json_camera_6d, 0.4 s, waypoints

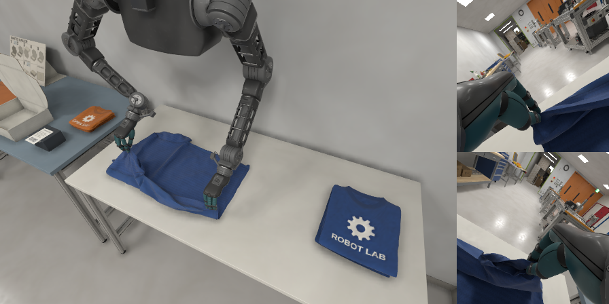R -458 -15 1154, -10 83 54, -50 43 -75, 0, tips 14 43 124, 22 52 126, 4 51 125, -12 47 121. L -75 214 1015, -13 88 46, 46 -36 81, 0, tips 17 -40 124, 21 -53 126, 2 -46 125, -13 -47 122. Base. Camera 1745, 0 -73 -69
{"right": {"position": [-0.458, -0.015, 1.154], "rotation": [0.858, 0.347, -0.378, -0.504, 0.431, -0.749], "gripper": 0.000, "thumb": [0.014, 0.043, 0.124], "index": [0.022, 0.052, 0.126], "middle": [0.004, 0.051, 0.125], "ring": [-0.012, 0.047, 0.121]}, "left": {"position": [-0.075, 0.214, 1.015], "rotation": [-0.880, -0.320, 0.351, 0.456, -0.361, 0.814], "gripper": 0.000, "thumb": [0.017, -0.040, 0.124], "index": [0.021, -0.053, 0.126], "middle": [0.002, -0.046, 0.125], "ring": [-0.013, -0.047, 0.122]}, "base": [0.000, 0.000, 0.000]}

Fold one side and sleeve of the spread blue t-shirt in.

{"right": {"position": [-0.438, -0.014, 1.211], "rotation": [0.799, 0.406, -0.444, -0.579, 0.315, -0.752], "gripper": 0.000, "thumb": [0.020, 0.081, 0.102], "index": [0.019, 0.026, 0.113], "middle": [0.005, 0.040, 0.119], "ring": [-0.012, 0.047, 0.121]}, "left": {"position": [-0.065, 0.214, 1.036], "rotation": [-0.880, -0.323, 0.347, 0.441, -0.286, 0.851], "gripper": 0.000, "thumb": [0.020, -0.076, 0.104], "index": [0.019, -0.028, 0.114], "middle": [0.005, -0.037, 0.119], "ring": [-0.013, -0.047, 0.122]}, "base": [0.000, 0.000, 0.000]}
